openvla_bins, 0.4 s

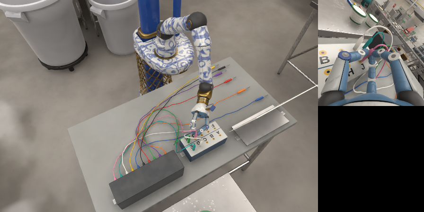R 179 128 1113, -27 91 -32, -96 -26 9, 5, tips 0 -14 145, 7 6 144, -5 6 144. Base. Camera 2007, -4 -56 -83

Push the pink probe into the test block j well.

128 132 134 130 128 128 0 128 105 145 137 145 140 122 146 139 128 128 128
